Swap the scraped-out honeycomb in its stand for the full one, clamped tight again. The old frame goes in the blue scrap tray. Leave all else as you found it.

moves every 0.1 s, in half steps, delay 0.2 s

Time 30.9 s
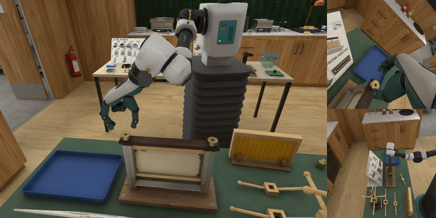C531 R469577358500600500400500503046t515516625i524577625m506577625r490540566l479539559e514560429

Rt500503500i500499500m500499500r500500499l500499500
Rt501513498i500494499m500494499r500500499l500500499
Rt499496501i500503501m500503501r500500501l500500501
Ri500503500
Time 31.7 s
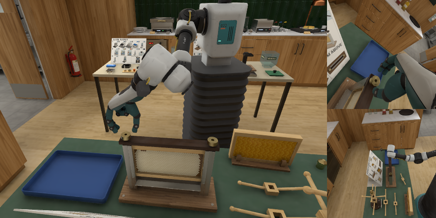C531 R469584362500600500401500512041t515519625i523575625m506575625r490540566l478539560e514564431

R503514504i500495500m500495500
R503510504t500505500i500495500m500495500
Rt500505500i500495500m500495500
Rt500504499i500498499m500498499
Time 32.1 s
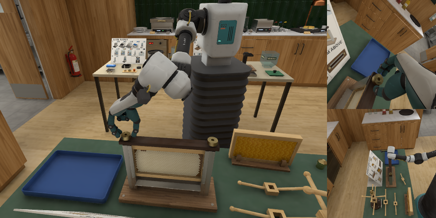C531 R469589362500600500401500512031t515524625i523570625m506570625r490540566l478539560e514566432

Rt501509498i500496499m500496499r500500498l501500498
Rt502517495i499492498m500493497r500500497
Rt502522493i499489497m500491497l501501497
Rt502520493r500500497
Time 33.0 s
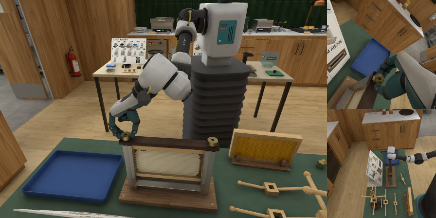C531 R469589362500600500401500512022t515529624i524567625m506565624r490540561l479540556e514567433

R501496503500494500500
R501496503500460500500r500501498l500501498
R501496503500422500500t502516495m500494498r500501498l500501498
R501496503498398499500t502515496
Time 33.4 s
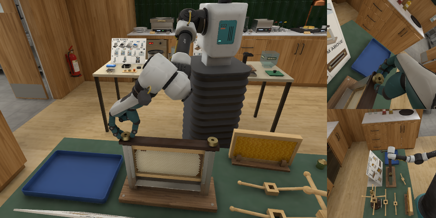C531 R469589362500600501400500508022t515529624i524567625m506565624r490541558l478541553e514567433

R501496503498388499500t502514496m500495499r500501499
R504496502500384500500t502516495i498491497m500494498r499502499
R504496502500384500500t502519494i498489497
R505496503499384497500t502520494i498488497m500492497
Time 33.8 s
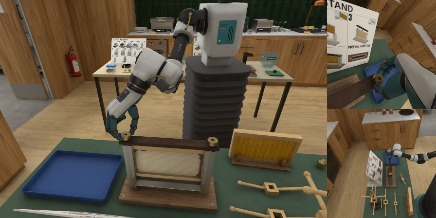C531 R469589362500600500415500447022t515529624i524567625m506564624r490542556l478542551e504579445

R505496503499382497500
R505496503499388497500i499487496
R507496504499396497500m500491496
R507496504501400498500
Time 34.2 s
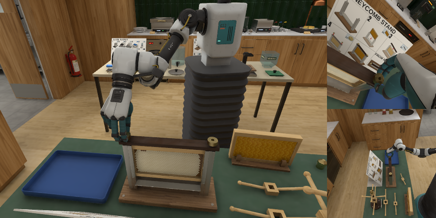C531 R468589362499600500492500400021t515530624i523567626m506565625r490543556l478542551e485577456

R506496505501404498500
R506496505502410496500t503516495i498490497m500492497
R508496506502438496500t502506498i499496499m500497499
R507496508501476498500t500499500i500501500m500501500
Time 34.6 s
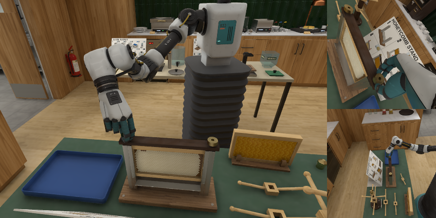C531 R468589362499600500559501420021t513530624i524567625m506565624r490543556l478542551e479567452

R504496509501526498500t501498500i501504500m500503500
R504496509501568498500t501497500i501506500m500505500
R505496507502590501500t502493500i500507500m500508500r500499502l500500502
R503498504500598500500i499504500m500507500r500498506l501498505
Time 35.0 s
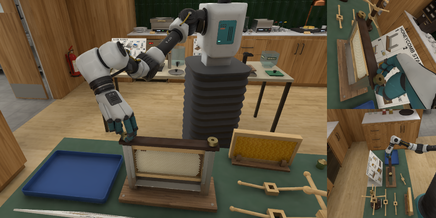C531 R469589362500600500563500422027t513527624i524569625m506568625r490543556l478542551e480563448

R503500499500602500500r500499504l500499503
R503500499500608500500m500500501r501497504l501498505
R504498500500614500500r501498504l501499504
R504498502502616501500m500498500
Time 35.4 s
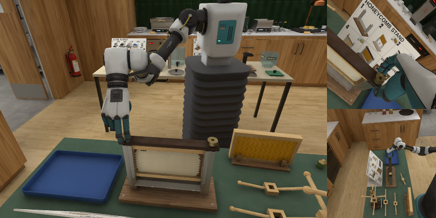C531 R469589362500600500497500400040t514520624i524574625m506576625r490541560l478540555e480574457

R504498502502618501500t501504500i500496500m500495499r500501504l500500502
R504496502502618501500
R504496502504614502500t500511500i500490500m500489500
R504496502504610502500t500500501i500500501m500500501
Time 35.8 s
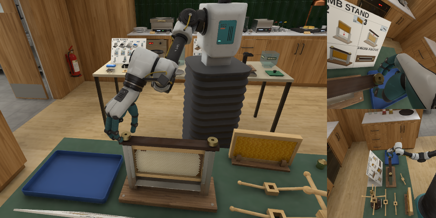C531 R469589362501600499424500435035t515522624i523572625m506572625r491540565l479539559e498580449

R504498502503604504500t500506499i500497499m500497499r500500499l501500499
R505496503503570504500t502514496i499494498m500495497r500500497l501500497
R505496503502526501500t503524493i499487497m500488496
R503496504500470500500r500500497
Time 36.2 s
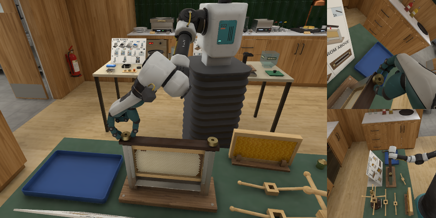C531 R469589362500600500400500506026t514527624i524568625m506567625r491540566l479539559e513570435

R500496504500426500500t504520494r499500497l500500498
R501496503500400500500l500500498
R501496503501388498500t502520493i498488496r500500497l500501498
R504496502501384498500r500501497l501501498
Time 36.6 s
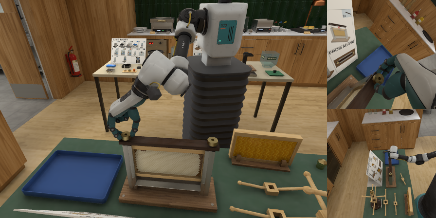C531 R469589362500600500403500478022t515529624i524567625m506565624r490540562l479539556e511573438

R504496502500384500500
R505496503498384499500r500501497l500501498
R505496503499384497500
R505496503501388498500
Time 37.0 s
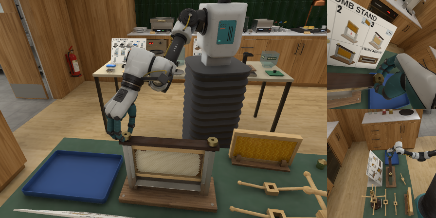C531 R469589362499600501451500413021t515529624i524567625m506565624r490541559l479541553e496580451

R504496505501394498500t502519494r500501499l500501499
R506496505500400496500
R504496505500404496500
R504496505501410498500r499501499
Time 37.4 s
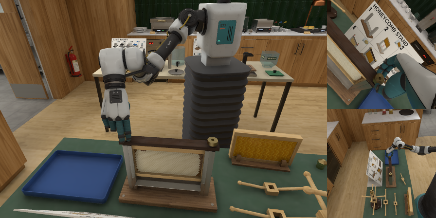C531 R468589362498600500528501404022t514530624i524567625m506565625r490542557l478542552e480572456

R506496505501436498500
R508496506501470498500
hold
hold
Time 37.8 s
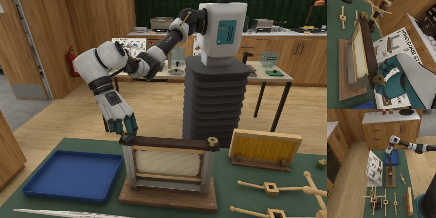C531 R469589361499600499573500431022t514529624i524566625m506565625r490542556l478542551e481562447

R504494505500500500500
hold
hold
Rt505520493r500501500
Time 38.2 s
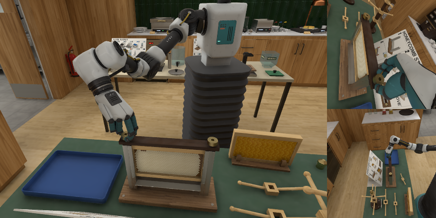C531 R469589361499600499574500432022t513529624i524566625m506565625r490542556l478542551e481562446

R503496504500500500500
hold
hold
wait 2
R503496504500500500500
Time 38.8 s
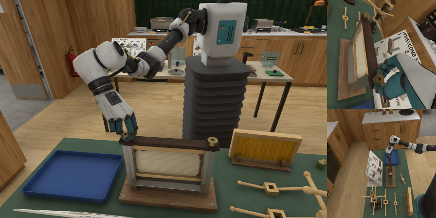C531 R468589361499600497574499433022t515529624i524566625m507564625r490543556l478542551e481562446

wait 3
R505496507503500499500t502513496i499493498m499494498
R507496508505506498500t500503500i500498500m500499500
R505496507505538498500t500499500i500502500m500501500
R504496509503572499500t501497500i500504500m501504500
R504496509500592500500t502494500i500507500m500507500r500499501l500500501
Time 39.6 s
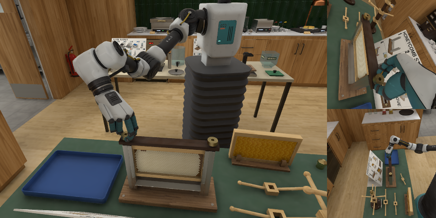C531 R469589361499600499574500432023t514528624i524566625m506565625r490543556l478542551e481561446

R503498506500600500500t502493500i500506500m500507500r500498503l500498503
R504498502500602500500t501495500i500503500m500506500r500497504l501497504
R504498497500608500500m500502500r500499506l500499504
R504498497499612502500r500499505l500500502
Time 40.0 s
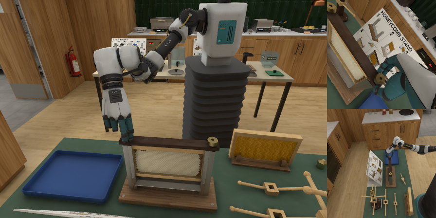C531 R469589363500600501523501403035t515522624i524573625m506572625r490542557l478542552e479572457

R504498500499618502500r500499503l500500502
R504496502502618501500t500504500i500496500m500495500r500500504l501499504
R504496502502616501500
R504496502504616502500t500511500i500489500m500488500
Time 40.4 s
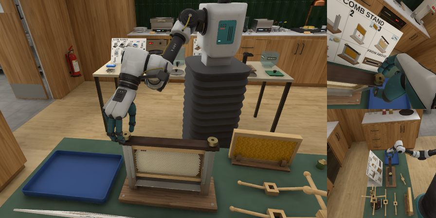C531 R469589362501600499446500416039t515520624i524574625m506575625r490540563l478540556e494580452

R504496502503610504500t499500500i499500500m500499500
R504494502503600504500t500506499i499498499m500498499r500500498l500500499
R504496505502566501500t502513496i499495498m499496497r500500497l500500497
R503496504502522501500t503522493i499488497m499489496l501500497
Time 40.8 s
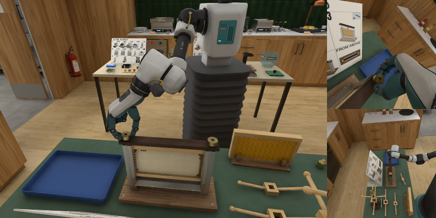C531 R469589362501600500402501482025t515526624i524567626m507567626r490540567l479539560e511574438

R502496505500466500500t502516496i499490498m500492498r500500497
R502496505500424500500t501511498i499492499m500495499r500500497l501501498
R500496504500398500500t501512497i499492498l501500498
R501496503500388500500t500515496i499491498m500494498r500500497l500500498
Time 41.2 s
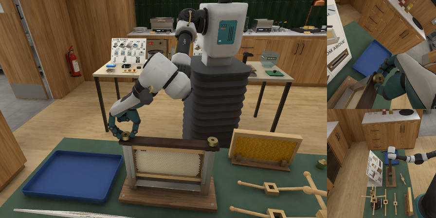C531 R469589362500600500400500501022t515529623i524567625m506565624r490540563l479539557e513570435

R503498504500384500500t500517494i498489497m500493497l500500498
R504498502500382500500t500519494r500501497l500500498
R504496502501382498500t500518494m500492497r500501497l500501498
R504496502501382498500l500501498
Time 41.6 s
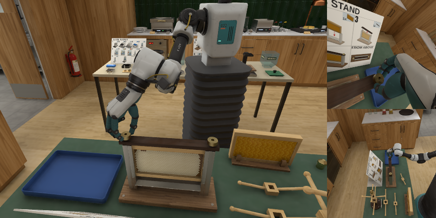C531 R469589362500600500427500431022t516529624i524567625m506565624r490540560l479540554e500580448

R504496505499386497500r500501498
R504496505499394497500
R504496505499398497500i499488497r500501499l500501499
R504496505501402498500
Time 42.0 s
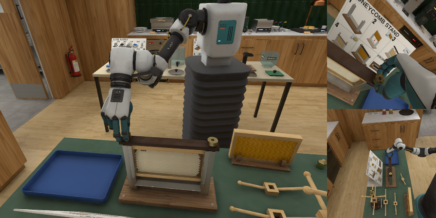C531 R469589362499600501502501400022t515530623i523567625m506566624r490541557l478541552e482575457

R504496505501410498500t502514496i499491497m500493497
R505496503499436497500t501505499i499497499m500497499
R506496505499476497500t501499500i499502500m500501500l500499501
R503496506501526498500t500498500i500504501m500504501
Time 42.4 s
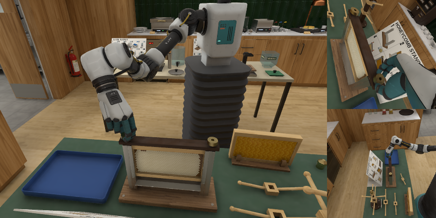C531 R469589362499600500565501424021t513530623i524567625m506566625r490542556l478542551e480564449

R503498506503566499500t501497499i500506500m500505500
R504498505500590500500t501493500i500506500m500507500r500499502l500500502
R504496502500598500500i500503500m500506500r500498506l501499503
R504496502500600500500t501495501m500503500r500500505
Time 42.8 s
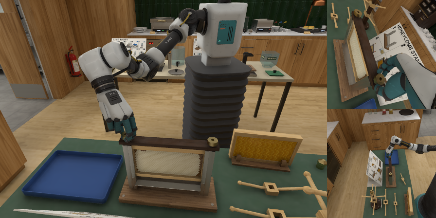C531 R469589362500600501556501417028t513527623i524570625m506570625r490542556l478541552e479566451

R504498500500606500500r500499503l501498503
R504498500499614502500r500500502l501498503
R504496500499616502500m500499500r500500502
R504496500502618501500t500505500i500496500m500496500r500500504l500501503
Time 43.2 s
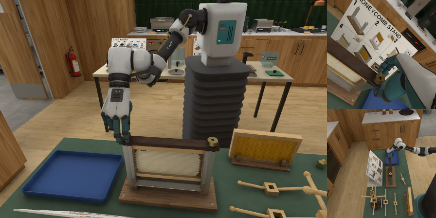C531 R469589362500600500487500401039t515520624i524573625m506575625r490541562l479539555e484576456

R504498502502616501500l500501503
R504498502502614501500t500511500i500490500m500490500l500501502
R504498502504610502500t500509500i500495500m500490500
R504496502504604502500t500503500i500499500m500496500
